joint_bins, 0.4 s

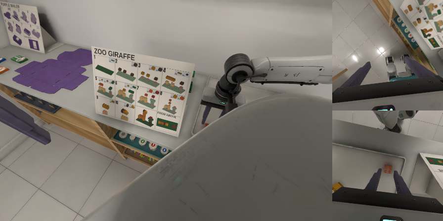R joints 93 101 -106 141 -101 82 -82, 248 -370 50, 0 0 -100, 83 55 0, 45. L joints 120 39 -86 114 121 -101 78, 346 138 295, 0 0 -100, 0 -100 0, 128. Torso joints 336. Base. Head -37 52. Camera 130 -46 499, 49 -37 -78, -60 -80 0

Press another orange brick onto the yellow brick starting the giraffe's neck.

122 125 122 127 120 120 131 90 128 128 128 128 128 128 128 255 128 128 128 128 128 128
